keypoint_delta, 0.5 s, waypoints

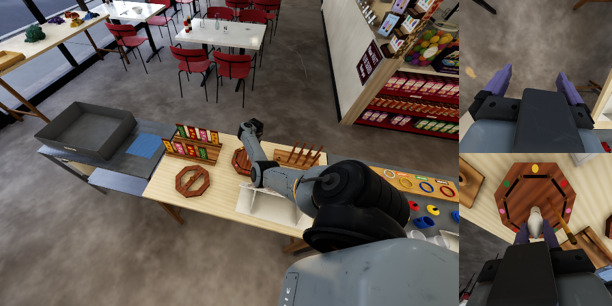R 131 853 619, 0 100 0, -78 0 -63, 31. L -175 732 -178, -17 98 7, 41 0 91, 94. Base. Head -66 55. Camera 992, 0 82 58, 100 0 0

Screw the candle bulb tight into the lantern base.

R500500500505499481495499519 L500500500 B500500500
